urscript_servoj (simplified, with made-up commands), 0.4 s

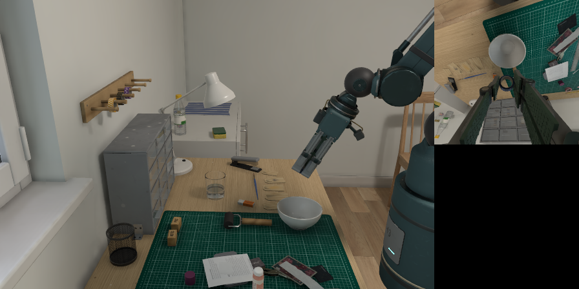R joints 17 -14 148 0 64 -1, 397 -109 979, 42 -12 -90, 27 96 0, 37. Torso joints 190. Camera 598 989 1474, 7 -93 -36, -100 -7 -1
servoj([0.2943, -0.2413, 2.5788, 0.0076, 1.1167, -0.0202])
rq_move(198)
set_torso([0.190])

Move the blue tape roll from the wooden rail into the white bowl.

servoj([0.2942, -0.2334, 2.5894, 0.0075, 1.1159, -0.0199])
rq_move(212)
set_torso([0.153])
